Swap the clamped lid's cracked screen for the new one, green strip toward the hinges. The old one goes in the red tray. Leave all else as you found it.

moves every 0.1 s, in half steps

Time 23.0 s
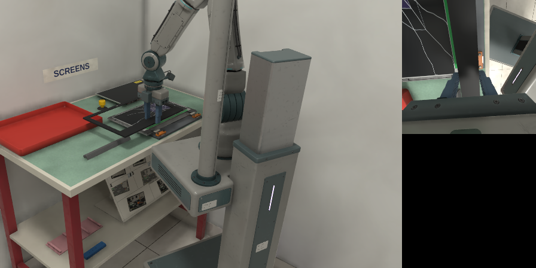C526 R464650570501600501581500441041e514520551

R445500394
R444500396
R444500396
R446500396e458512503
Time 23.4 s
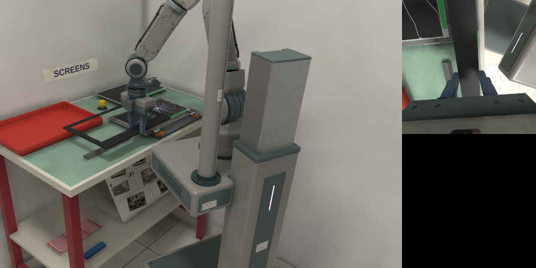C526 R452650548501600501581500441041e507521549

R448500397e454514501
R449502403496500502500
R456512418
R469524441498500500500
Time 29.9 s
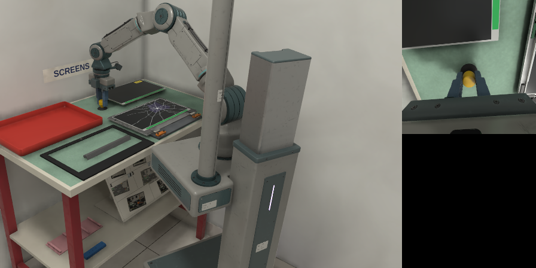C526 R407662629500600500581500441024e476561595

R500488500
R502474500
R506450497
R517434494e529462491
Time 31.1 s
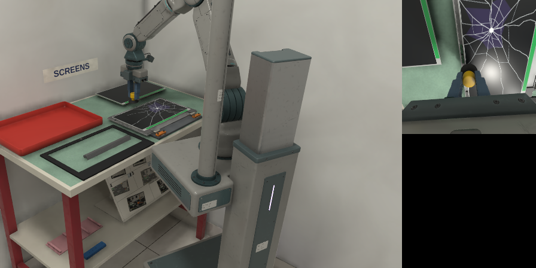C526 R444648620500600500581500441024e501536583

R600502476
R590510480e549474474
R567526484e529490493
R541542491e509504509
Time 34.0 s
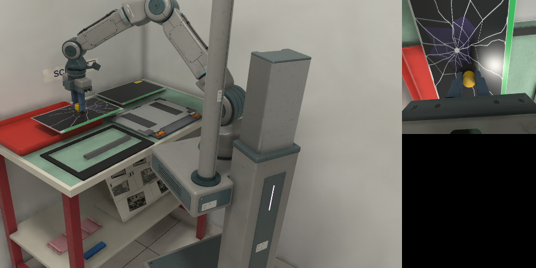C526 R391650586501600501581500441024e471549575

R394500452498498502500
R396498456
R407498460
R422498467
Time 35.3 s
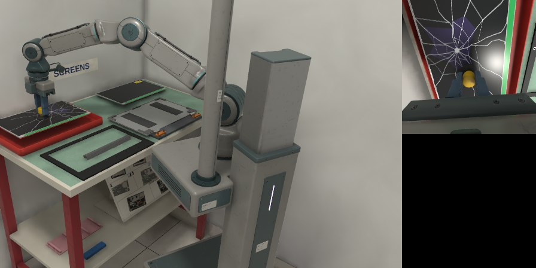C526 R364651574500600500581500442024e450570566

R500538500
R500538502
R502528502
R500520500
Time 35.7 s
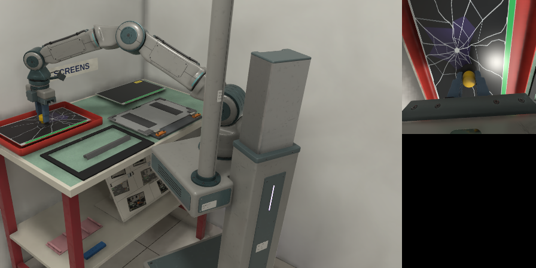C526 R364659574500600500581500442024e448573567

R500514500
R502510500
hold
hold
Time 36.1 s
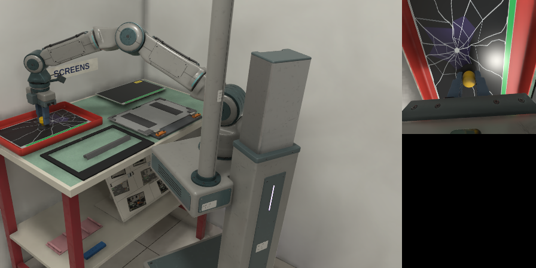C526 R364660574500600501581501442024e448574567

hold
R502500498507502511500
R504496498517502524500
R506494495522500532500
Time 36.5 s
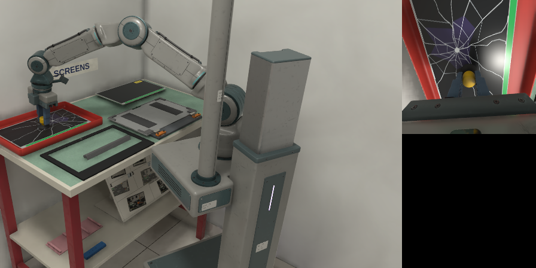C526 R364659574490599507580512442024e450569566

R507494495524500533500
R507498495520500530500
R506496497517500524500
R504474502
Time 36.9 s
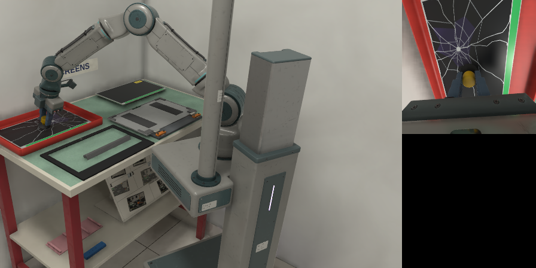C526 R365658573473594520576534445024e456556559

R505452507
R515444526498500496500
R530454549495500493500e531480543
R543472576493500491500
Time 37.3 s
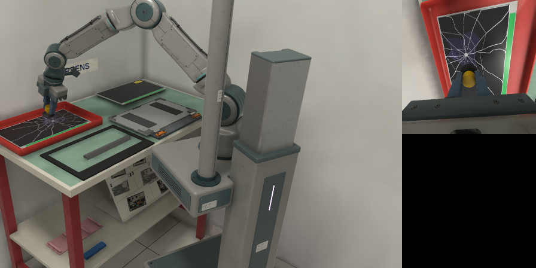C526 R369648580475595518577531444024e461551562

R553486591493500491500
R558494598493500491500
R560494600495500491500
R558492600495500491500
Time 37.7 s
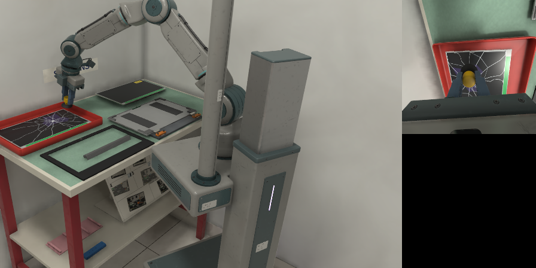C526 R382647600482597514579523443024e469550574

R558492600495500491500
R558494600495500491500e537510556
R558494600493500491500
R558492600493500491500
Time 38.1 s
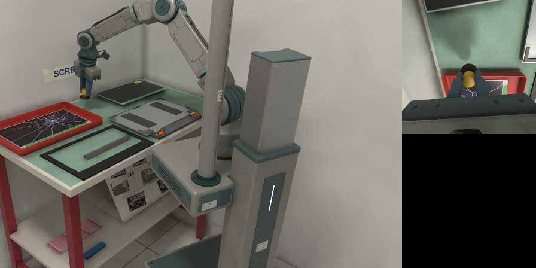C526 R394646620488599509580515442024e476551585

R558492598495500491500
R558494600495500493500
R558494600495500493500
R558494600495500491500
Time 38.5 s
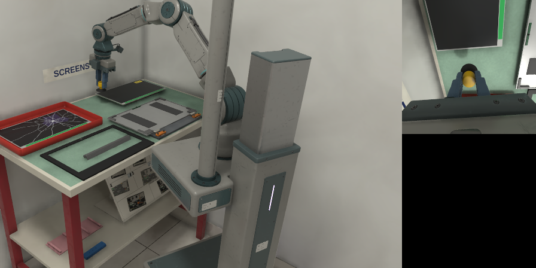C526 R406644640494600505581508442024e481555594

R555492596495500491500
R550494585495500493500
R542496572495500494500
R530496551497500494500e507528527
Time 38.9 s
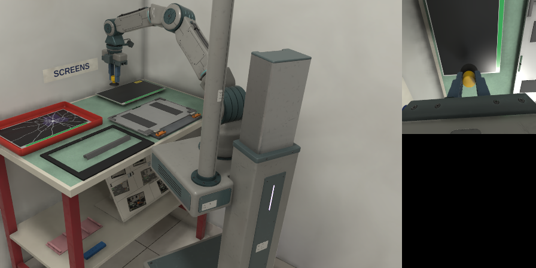C526 R416643656499600501581501441024e484562601

R520498534
R510498517
R503498506500500500500
hold
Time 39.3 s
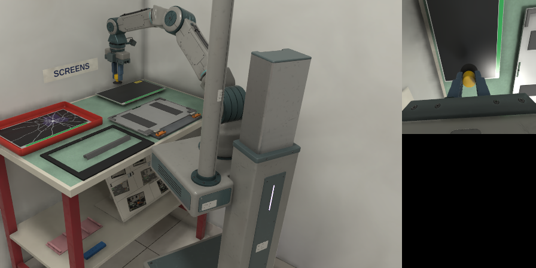C526 R418643659500600500581500441024e485564604

hold
R512508515
R526516533
R545528559
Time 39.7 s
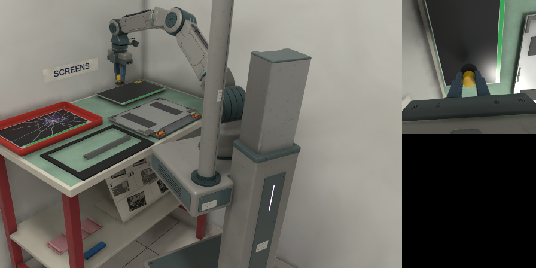C526 R421645663500600500581500442024e485566605

R555536572
R554542570
R543546555
R526542533
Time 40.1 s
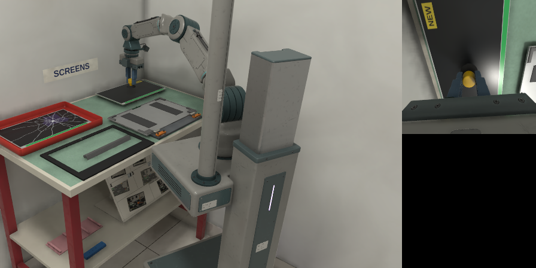C526 R432654676500600500581500441024e489573612

R510536515
R502526504
R500518500
hold
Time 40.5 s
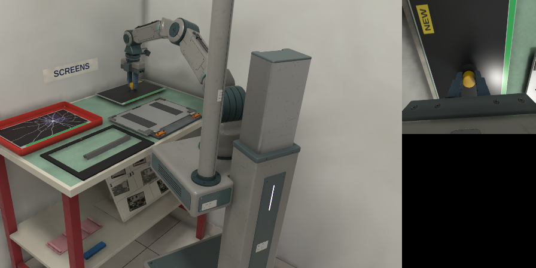C526 R432658677500600500581500442024e489576613

R500506498
hold
hold
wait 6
R498492500
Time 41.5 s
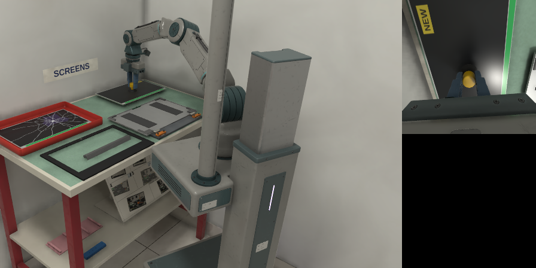C526 R432658677500600500581500442024e489576613

R500478498
R505462489
R511454475
R520466447e535430476
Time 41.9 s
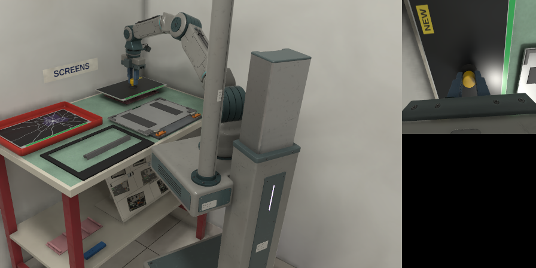C526 R433651674500600500581500441024e491571611

R531482422e545418469
R539494405
R543496398
R542498394
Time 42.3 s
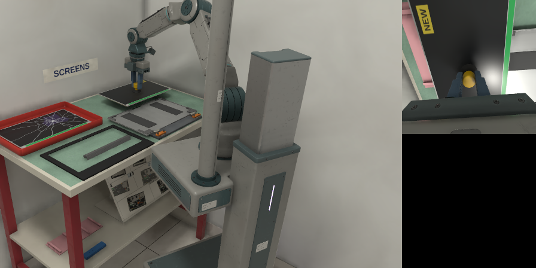C526 R441651655500600501581501441024e499554603

R544498394
R544498394
R544500396e530444446
R545500398500502498500e528450446
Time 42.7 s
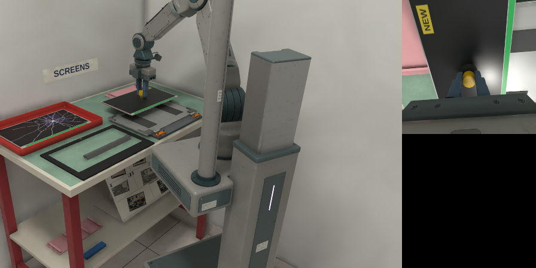C526 R449651633499600501581501441024e505540591

R545502402
R547506418
R545508438
R538510461
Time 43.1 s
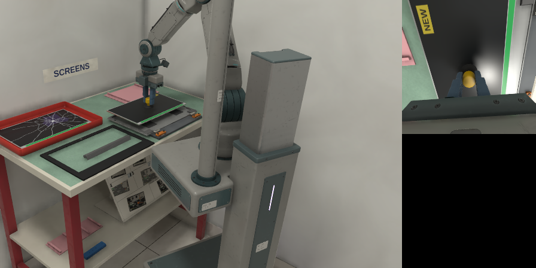C526 R458652618500600501581501441024e510532581

R526508477
R513504488
hold
hold
hold
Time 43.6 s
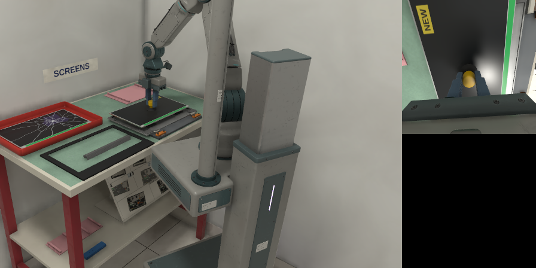C526 R460653616500600500581500441024e511531579

R504500502500500504500
R506502501501500508500
R506506499501500508500
R502508500
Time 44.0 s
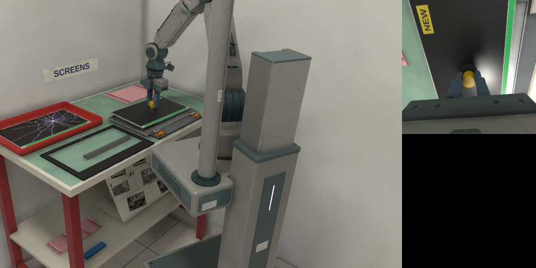C526 R461654616496600501580504441024e512530579

R500508500500500502500
R500506500
R502502504
R505500507
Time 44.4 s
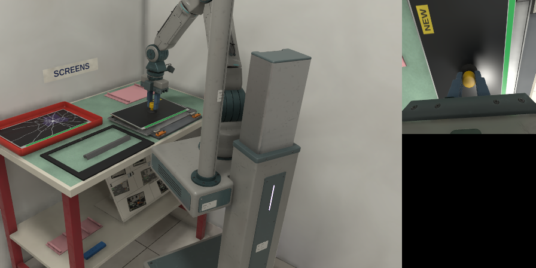C526 R461656616495600501580504441024e512531580

R505500507502500500500
R502504502504500498500
R504504496
R507502493
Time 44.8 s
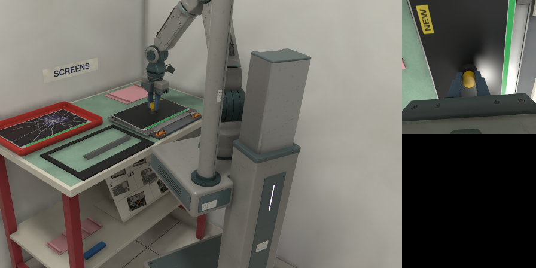C526 R462657616497600503581504441024e511531580

R505500493500500498500
R501502494497500494500
R500504496495500494500
R500504496495500494500
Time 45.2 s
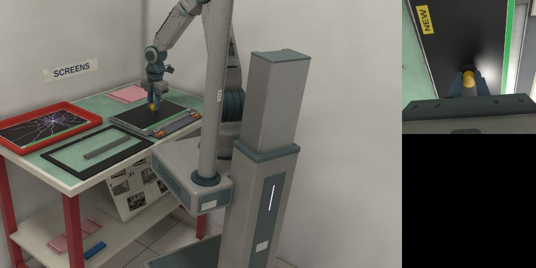C526 R462657616499600502580502441024e510531580

R500504496
R498502498
R498500498498500500500
hold
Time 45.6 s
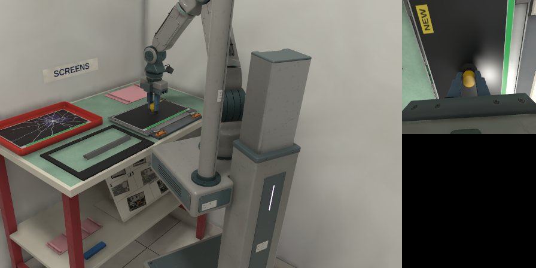C526 R462657616500600501581501441024e510532581

hold
hold
hold
hold
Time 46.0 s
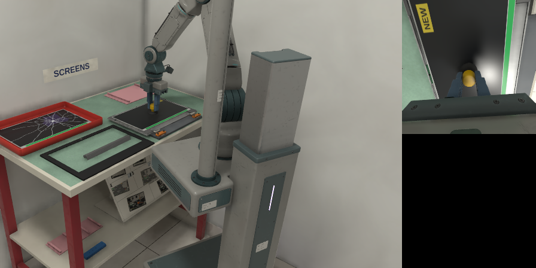C526 R462657616500600500581500441024e510532581

hold
hold
hold
hold
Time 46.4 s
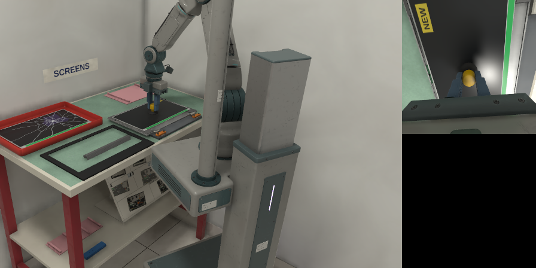C526 R462657616500600500580500441024e510532581

hold
hold
R504498498507500511500
R506496497517500522500
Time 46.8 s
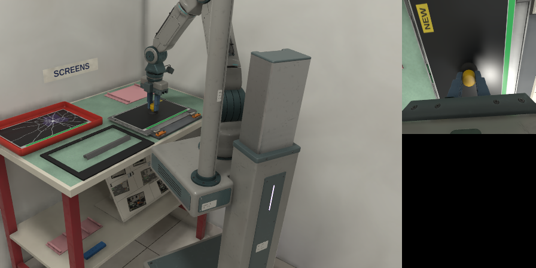C526 R462657616496600503580506441024e510532580

R508494497524500531500
R507496495524500531500
R507498495520500530500
R504492498517500524500
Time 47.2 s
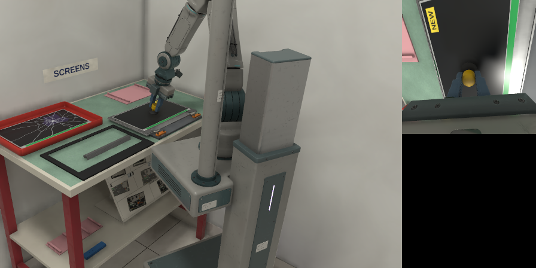C526 R463656615475595518577531444024e515527573

R502472500
R492458501502500500500
R471460507495500493500
R441474513491500489500e482510520
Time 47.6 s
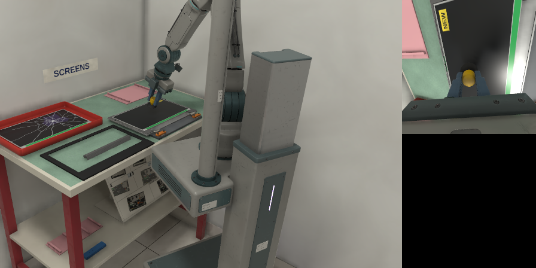C526 R460649616475595519577531444024e518525568

R414490520488500487500
R398500526490500487500
R388504527490498485500
R386504527488500485500
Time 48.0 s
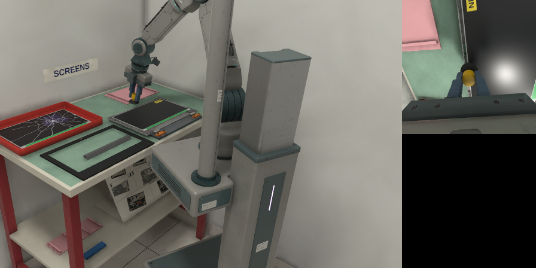C526 R439649621486598511579518442024e507532579

R386502527488500485500
R388502527490500487500
R390504525490498487500
R398508526490500487500e420582543
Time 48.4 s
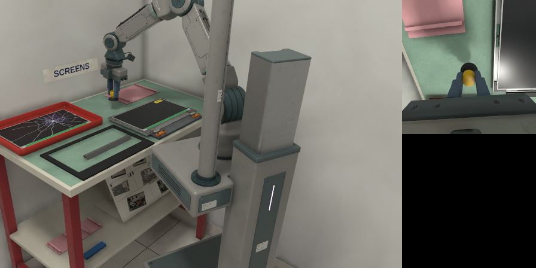C526 R416650627496600503581505441024e490545589

R420526521493500491500
R446544516495500494500
R473550507
R490544503
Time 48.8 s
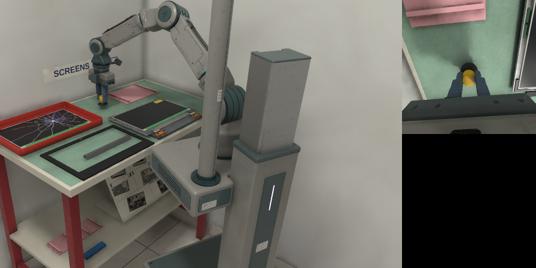C526 R407658629500600500581500441024e479559595

R500532500
R502522500500500500520
R500512500
hold
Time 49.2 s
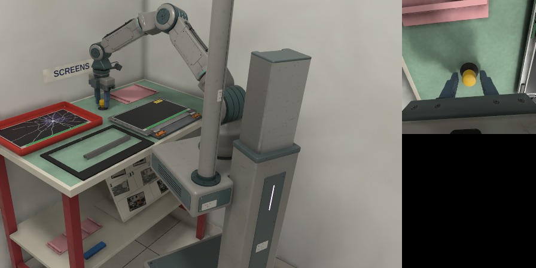C526 R407662629500600500581500441044e477561596

hold
hold
hold
R500480502
R502462498
